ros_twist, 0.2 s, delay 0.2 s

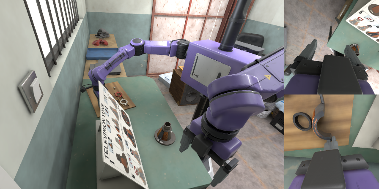R 604 -323 35, 0 1 -100, 1 100 1, 4. L 551 300 280, 0 0 -100, 0 -100 0, 94. Base. Camera 813 385 638, -48 -66 -58, -84 54 7

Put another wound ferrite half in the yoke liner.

right_twist: {linear: {x: -0.242, y: 0.041, z: 0.086}, angular: {x: -0.02, y: -0.01, z: -1.03}}
right_gripper: {position: 0.000}
left_twist: {linear: {x: 0.000, y: 0.000, z: 0.000}, angular: {x: 0.00, y: 0.00, z: 0.00}}
left_gripper: {position: 0.094}
cmd_vel: {linear: {x: 0.000, y: 0.000}, angular: {z: 0.00}}
